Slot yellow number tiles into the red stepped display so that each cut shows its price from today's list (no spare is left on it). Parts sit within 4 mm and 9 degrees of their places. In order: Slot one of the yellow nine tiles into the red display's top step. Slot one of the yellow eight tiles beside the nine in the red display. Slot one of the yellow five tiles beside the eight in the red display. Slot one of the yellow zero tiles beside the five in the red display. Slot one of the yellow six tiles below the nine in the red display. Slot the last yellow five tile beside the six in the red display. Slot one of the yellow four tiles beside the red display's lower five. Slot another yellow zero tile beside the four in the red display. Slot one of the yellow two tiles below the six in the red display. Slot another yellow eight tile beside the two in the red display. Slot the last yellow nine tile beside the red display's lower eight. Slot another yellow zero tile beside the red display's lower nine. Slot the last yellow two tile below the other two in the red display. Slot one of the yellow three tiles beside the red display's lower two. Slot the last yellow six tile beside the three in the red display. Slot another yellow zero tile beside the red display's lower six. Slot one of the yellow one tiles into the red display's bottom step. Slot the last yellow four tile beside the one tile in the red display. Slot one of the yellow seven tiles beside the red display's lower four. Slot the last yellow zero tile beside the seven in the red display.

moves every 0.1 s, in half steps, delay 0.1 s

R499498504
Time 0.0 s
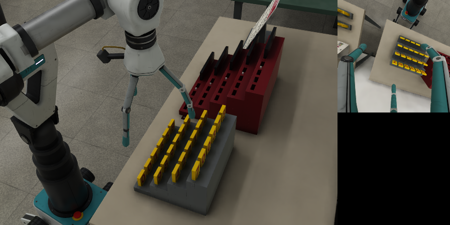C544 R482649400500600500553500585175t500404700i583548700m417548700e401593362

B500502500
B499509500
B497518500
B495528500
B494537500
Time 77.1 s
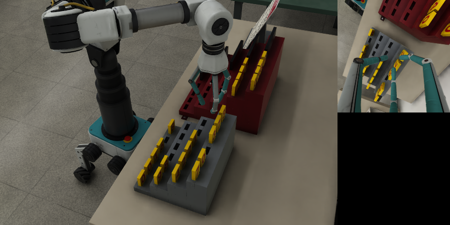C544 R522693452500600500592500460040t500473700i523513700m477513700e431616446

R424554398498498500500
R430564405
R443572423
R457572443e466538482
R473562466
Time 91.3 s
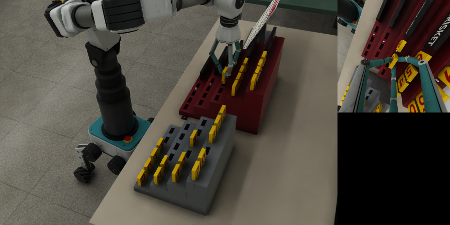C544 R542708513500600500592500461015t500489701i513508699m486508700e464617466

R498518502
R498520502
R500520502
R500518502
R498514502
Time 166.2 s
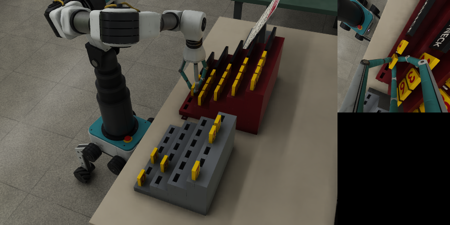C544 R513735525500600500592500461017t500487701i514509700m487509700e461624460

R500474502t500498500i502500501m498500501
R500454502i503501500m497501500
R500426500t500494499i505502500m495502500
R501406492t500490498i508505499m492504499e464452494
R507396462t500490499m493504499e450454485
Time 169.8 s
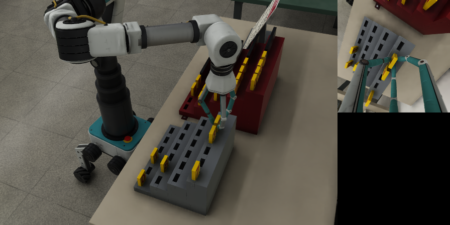C544 R529703445500600500592500461017t500486701i514508700m487508700e436623445

Rt500508498i499499499m500499499
Rt500509497i498497498m500497498
Rt500509497i498495498m500495498
Rt500509497i498493499m501493499
Rt500509497i498492499m501491500
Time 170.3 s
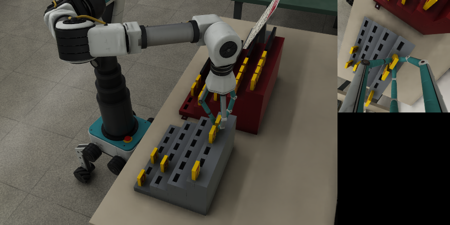C544 R529703445500600500592500461016t500490700i513510699m486510699e436623445

R500490502i498491499
R499480504
R499460506
R498438511
R491426530
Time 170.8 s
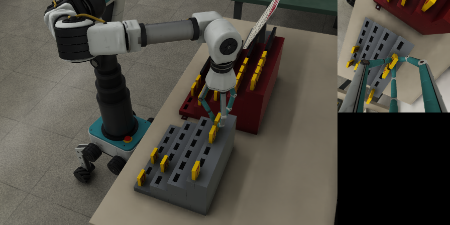C544 R528700445500600500592500461016t500489700i513508700m486508700e436622445

R483424564e486462511
R473444597e481462510
R467470620e485466509
R463502631e487480505
R462524635e497488505
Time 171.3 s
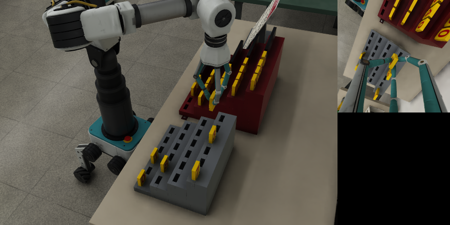C544 R525689460500600499592499461016t500489700i513508700m486508700e433615447

R462536635e498494502
R462542633e509498504
R462548633e516498507
R463552631e522498510
R465560627e531502513
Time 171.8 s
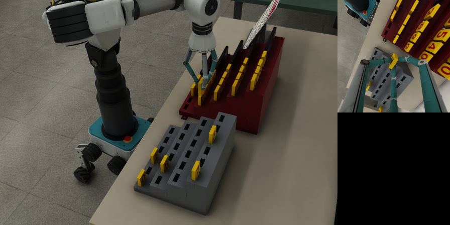C544 R517697486500600499592499461016t500489700i513508700m486508700e434613449

R466568622e539506515
R468582612e547518514
R470594601e554526514
R477600582e556534514
R483600560e548542507
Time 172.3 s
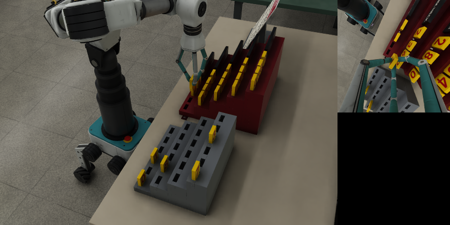C544 R511713509500600499592500461016t500489700i513508700m486508700e443613452

R489588539e537540503
R492572522
R496548513
R497526507
hold
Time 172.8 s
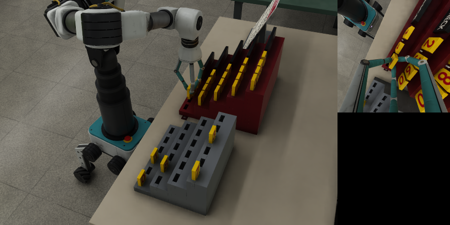C544 R509728515500600500592500461016t500489700i513508700m486508700e451620454

hold
hold
hold
R500502502
R500508502
R500516500500498500500
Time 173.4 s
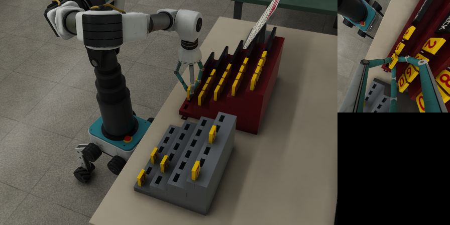C544 R509730515500600500592500461016t500489700i513508700m486508700e451621454

R498520502
R498520502
R498518502
R500518502
R500514502
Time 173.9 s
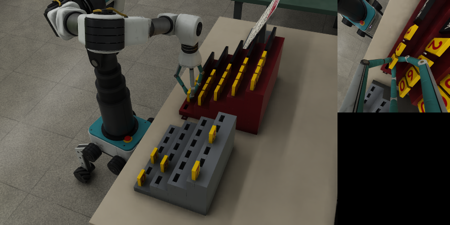C544 R509734515500600500592500462016t500489700i513508700m486508700e452624453

R500510502
hold
hold
hold
R499500504t500501500i500499500m500500499
Rt500499500i500500501m500500501
